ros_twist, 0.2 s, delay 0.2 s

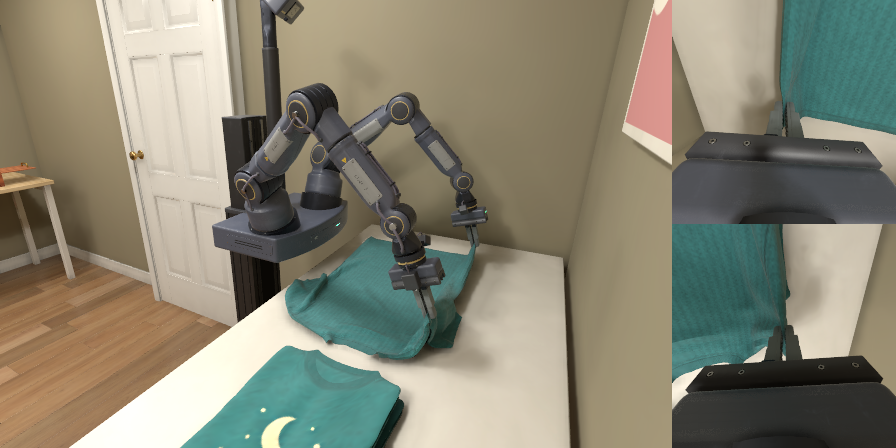R 608 -285 102, 38 0 -93, 93 0 38, 5. L 616 257 73, 30 0 -95, -95 0 -30, 4. Base. Camera 779 -1021 580, -46 82 -34, 87 49 -1

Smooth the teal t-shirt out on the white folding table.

right_twist: {linear: {x: -0.078, y: 0.002, z: 0.065}, angular: {x: 0.01, y: -0.46, z: 0.00}}
right_gripper: {position: 0.007}
left_twist: {linear: {x: -0.068, y: 0.000, z: 0.035}, angular: {x: -0.02, y: -0.36, z: 0.00}}
left_gripper: {position: 0.006}
cmd_vel: {linear: {x: 0.000, y: 0.000}, angular: {z: 0.00}}
